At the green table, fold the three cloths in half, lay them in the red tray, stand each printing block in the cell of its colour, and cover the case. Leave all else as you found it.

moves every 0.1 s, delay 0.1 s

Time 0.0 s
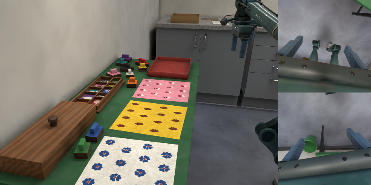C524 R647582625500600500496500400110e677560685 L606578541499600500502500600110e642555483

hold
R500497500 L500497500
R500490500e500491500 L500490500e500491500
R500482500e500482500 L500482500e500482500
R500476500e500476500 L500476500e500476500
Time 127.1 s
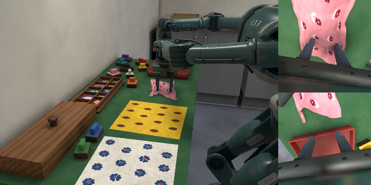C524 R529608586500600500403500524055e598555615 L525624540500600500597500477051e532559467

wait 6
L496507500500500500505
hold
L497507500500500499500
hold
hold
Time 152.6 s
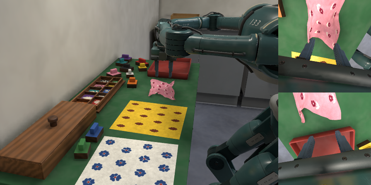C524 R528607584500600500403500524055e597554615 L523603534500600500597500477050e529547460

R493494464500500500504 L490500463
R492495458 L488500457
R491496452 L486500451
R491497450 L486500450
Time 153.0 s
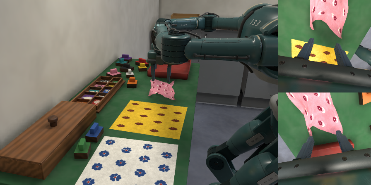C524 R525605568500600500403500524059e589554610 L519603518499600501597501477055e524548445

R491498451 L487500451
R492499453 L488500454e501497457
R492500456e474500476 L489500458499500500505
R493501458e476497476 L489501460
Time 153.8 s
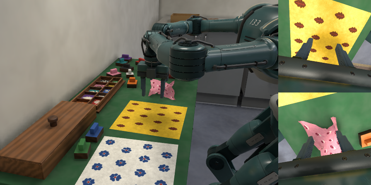C524 R518606529500600500403500525059e566555589 L509605480499600501597501476060e527547409

R493511451499501500500 L488513457499501499500
R493512454499501501500 L489514461
R494512460500501501500 L490513466500501500500
R496510468500501500500 L493511472
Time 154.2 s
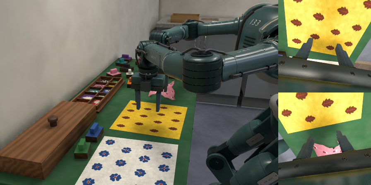C524 R515610509500600500403500526059e557558573 L504610462500600500597500475060e533550395

R497508475 L494509479500501500500
R498505486 L497505488
R499502495 L499502496
hold
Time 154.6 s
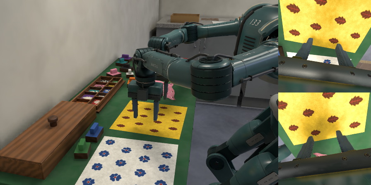C524 R514613500500600500404500527059e554559563 L502613455500600500596500473060e537551389

hold
hold
hold
R500499500
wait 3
R500504500 L500505500
R500509500 L500510500
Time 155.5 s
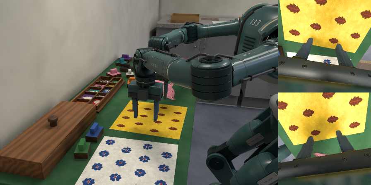C524 R514613500500600500404500527059e554559563 L502613455500600500596500474060e537551389

R501514500 L500514500
R501515500 L500514500
R500516500 L500515500
R499515500 L500515500
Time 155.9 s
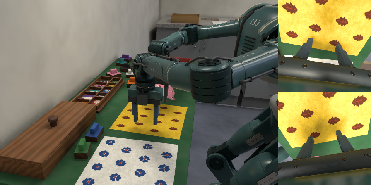C524 R515618500500600500404500527059e555562563 L502618455500600500596500474060e537554389

R500514500 L500514500
R500511500 L500511500
R500506500
hold
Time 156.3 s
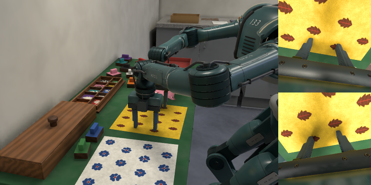C524 R514624500500600500404500527059e555564563 L502624455500600500596500473060e537556390

hold
R500502500500500500497 L500503500500500500496
hold
hold
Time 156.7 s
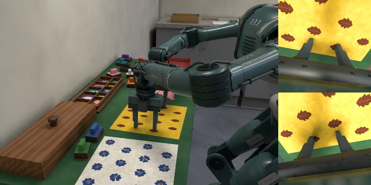C524 R515624500500600500404500527056e555564563 L502624455499600500596501474057e537556390

hold
R500502500500500500495 L500502500500500499495
hold
hold
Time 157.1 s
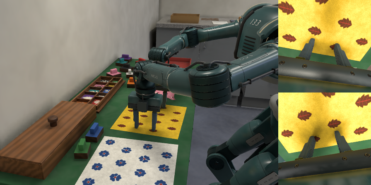C524 R515624500500600500404500527052e555564563 L502624455499600500596501474052e537556390

R500502500500500500496 L501503500500500500496
hold
hold
R499502500500500500495 L501503499500500499496
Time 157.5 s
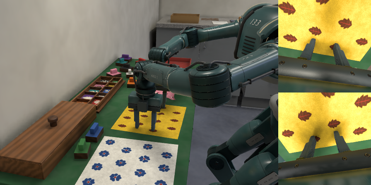C524 R515624500500600500404500527048e555564563 L502624455499600500596501474048e537556390

hold
hold
R500502500500500500496 L501502499500500499496
hold
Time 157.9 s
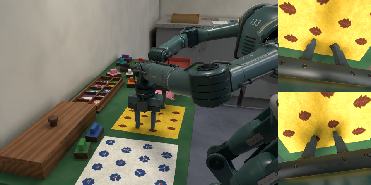C524 R515624500500600500404500527043e555564562 L502624455499600500596501474044e537556390

hold
R500502500500500500496 L501503500499500500495
hold
L501502500500500499500
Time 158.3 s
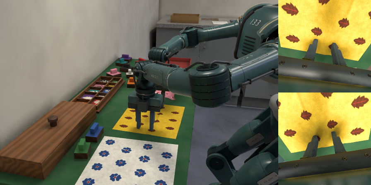C524 R515624500500600500404500527036e555564562 L502624455499600500596501473035e537556390

hold
hold
R500503500500500500496 L501503499500500500497
hold
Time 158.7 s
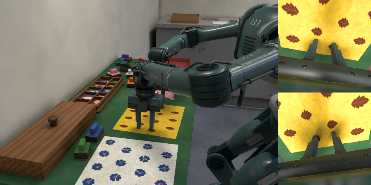C524 R515624500500600500404500527036e555564562 L502624455500600500596500474035e537556390

hold
R499503501500500500496 L501503500500500499496
hold
hold
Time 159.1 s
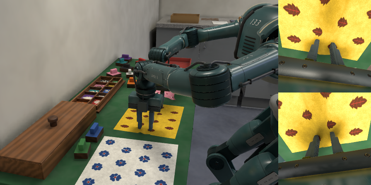C524 R515624500500600500404500527029e555564562 L502624455499600500596501473029e537556390

R500503500500500500496 L500502499500500499496
hold
hold
hold
R500503501500500500496 L501503500499500500497
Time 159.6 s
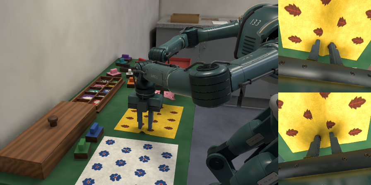C524 R515624500500600500404500527025e555564563 L502624455500600501596500473025e537556390

hold
hold
hold
R499503501500501500496 L501502499500500499496
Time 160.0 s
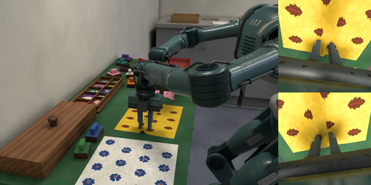C524 R515624500500600500404500527022e555564563 L502624455499600500596501473022e537556390

hold
R499503500500500500500
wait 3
R500503501500500500496 L501502500500500499496
hold
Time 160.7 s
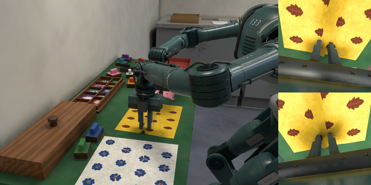C524 R515624500500600500404500527018e555564563 L502624455500600500596500473018e537556390

hold
hold
R500502500500500500496 L500502499500500500496
hold
